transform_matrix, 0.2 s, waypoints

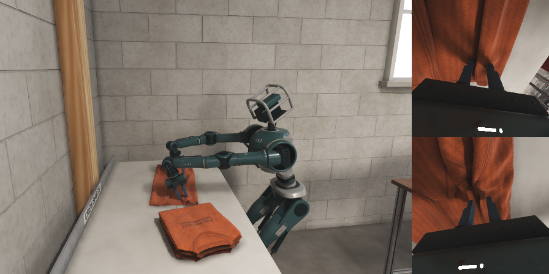R 567 -166 834, -27 3 -96, -96 9 27, 27. L 577 149 828, -37 4 -93, -92 12 37, 31. Base. Camera 670 1663 1527, -14 -96 -23, -99 14 0
right matrix: -0.091 -0.959 -0.267 0.567 -0.996 0.086 0.033 -0.166 -0.009 0.269 -0.963 0.834; gripper: 0.027
left matrix: -0.127 -0.922 -0.367 0.577 -0.992 0.121 0.040 0.149 0.007 0.369 -0.929 0.828; gripper: 0.031
base: 0.000 0.000 0.000

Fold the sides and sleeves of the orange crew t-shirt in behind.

right matrix: -0.090 -0.960 -0.266 0.573 -0.996 0.085 0.032 -0.165 -0.008 0.268 -0.963 0.839; gripper: 0.029
left matrix: -0.126 -0.922 -0.367 0.577 -0.992 0.120 0.040 0.149 0.007 0.369 -0.929 0.828
